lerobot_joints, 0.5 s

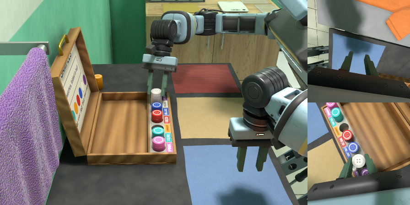R joints 115 31 -73 92 89 -74 -16, 589 -56 85, 13 47 -87, 96 -26 1, 35. L joints 122 78 -70 129 -79 104 -37, 383 355 123, 0 0 -100, 100 1 0, 34. Torso joints 292. Base. Camera 623 975 680, -2 -85 -53, -100 2 0
{"right_j1.pos": 114.5, "right_j2.pos": 30.6, "right_j3.pos": -72.7, "right_j4.pos": 91.8, "right_j5.pos": 89.5, "right_j6.pos": -74.0, "right_j7.pos": -16.1, "right_grip.pos": 31, "left_j1.pos": 121.7, "left_j2.pos": 78.2, "left_j3.pos": -70.0, "left_j4.pos": 129.3, "left_j5.pos": -79.1, "left_j6.pos": 103.8, "left_j7.pos": -36.8, "left_grip.pos": 31, "t1.pos": 291.7, "forward.pos": 0.0, "left.pos": 0.0, "turn_left.pos": 0.0}

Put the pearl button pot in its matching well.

{"right_j1.pos": 113.4, "right_j2.pos": 30.8, "right_j3.pos": -73.0, "right_j4.pos": 92.0, "right_j5.pos": 88.6, "right_j6.pos": -73.1, "right_j7.pos": -16.5, "right_grip.pos": 26, "left_j1.pos": 121.7, "left_j2.pos": 78.2, "left_j3.pos": -70.0, "left_j4.pos": 129.3, "left_j5.pos": -79.1, "left_j6.pos": 103.9, "left_j7.pos": -36.8, "left_grip.pos": 31, "t1.pos": 291.7, "forward.pos": 0.0, "left.pos": 0.0, "turn_left.pos": 0.0}
